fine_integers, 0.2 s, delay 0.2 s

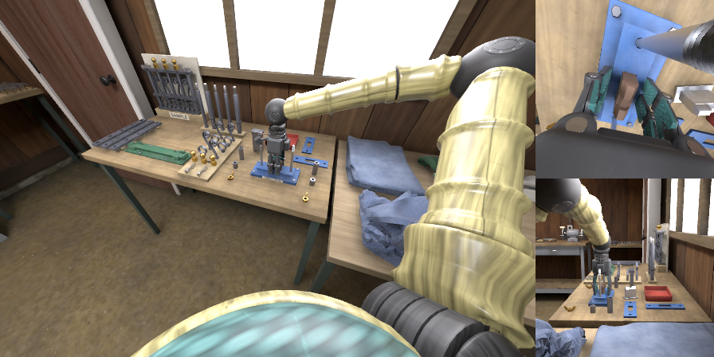R 668 -282 42, -1 0 -100, 76 -65 0, 49. Base. Head -21 42. Camera 128 -31 514, 69 -27 -67, -37 -93 0
66849,-28170,4204,28488,13216,-125,4948,0,0,0,-3746,7386

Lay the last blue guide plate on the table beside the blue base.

66892,-28117,7086,28475,13206,-101,3620,-3,1,-2,-3741,7387
